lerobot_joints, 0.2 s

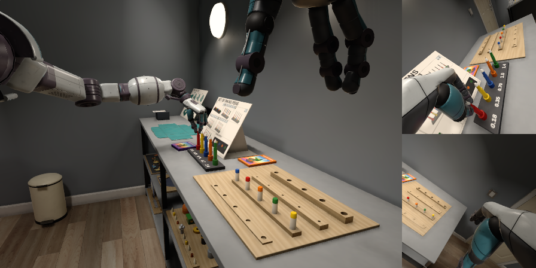R joints 42 108 -4 130 88 -61 43, 546 -408 406, 0 0 -100, 100 0 0, 119, tips 21 -14 152, 30 130 154, 6 130 155. L joints 77 62 -46 68 104 -66 -57, 788 561 125, 6 -4 -100, -66 75 -8, 0, tips 18 -44 153, 26 -69 155, 9 -56 87. Torso joints 462. Base. Camera 323 -657 415, 36 90 -23, 93 -37 -2
{"right_j1.pos": 42.4, "right_j2.pos": 108.4, "right_j3.pos": -3.6, "right_j4.pos": 130.2, "right_j5.pos": 88.3, "right_j6.pos": -60.6, "right_j7.pos": 43.4, "right_grip.pos": 100, "right_thumb_x.pos": 21.3, "right_thumb_y.pos": -13.5, "right_thumb_z.pos": 151.9, "right_index_x.pos": 30.0, "right_index_y.pos": 129.6, "right_index_z.pos": 153.6, "right_middle_x.pos": 5.7, "right_middle_y.pos": 130.3, "right_middle_z.pos": 154.5, "left_j1.pos": 76.9, "left_j2.pos": 62.4, "left_j3.pos": -45.9, "left_j4.pos": 67.6, "left_j5.pos": 104.3, "left_j6.pos": -66.1, "left_j7.pos": -57.5, "left_grip.pos": 0, "left_thumb_x.pos": 17.5, "left_thumb_y.pos": -43.7, "left_thumb_z.pos": 153.4, "left_index_x.pos": 26.2, "left_index_y.pos": -68.8, "left_index_z.pos": 155.5, "left_middle_x.pos": 8.6, "left_middle_y.pos": -55.9, "left_middle_z.pos": 86.6, "t1.pos": 461.9, "forward.pos": 0.0, "left.pos": 0.0, "turn_left.pos": 0.0}

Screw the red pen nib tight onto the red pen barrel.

{"right_j1.pos": 42.3, "right_j2.pos": 108.4, "right_j3.pos": -3.5, "right_j4.pos": 130.2, "right_j5.pos": 88.3, "right_j6.pos": -60.6, "right_j7.pos": 43.4, "right_grip.pos": 100, "right_thumb_x.pos": 21.2, "right_thumb_y.pos": -13.5, "right_thumb_z.pos": 151.9, "right_index_x.pos": 30.0, "right_index_y.pos": 129.5, "right_index_z.pos": 153.6, "right_middle_x.pos": 5.7, "right_middle_y.pos": 130.2, "right_middle_z.pos": 154.5, "left_j1.pos": 76.9, "left_j2.pos": 62.4, "left_j3.pos": -45.9, "left_j4.pos": 67.6, "left_j5.pos": 104.3, "left_j6.pos": -66.1, "left_j7.pos": -57.5, "left_grip.pos": 0, "left_thumb_x.pos": 18.7, "left_thumb_y.pos": -57.0, "left_thumb_z.pos": 150.4, "left_index_x.pos": 29.0, "left_index_y.pos": -57.3, "left_index_z.pos": 151.6, "left_middle_x.pos": 8.7, "left_middle_y.pos": -55.9, "left_middle_z.pos": 86.2, "t1.pos": 461.9, "forward.pos": 0.0, "left.pos": -0.1, "turn_left.pos": 0.0}
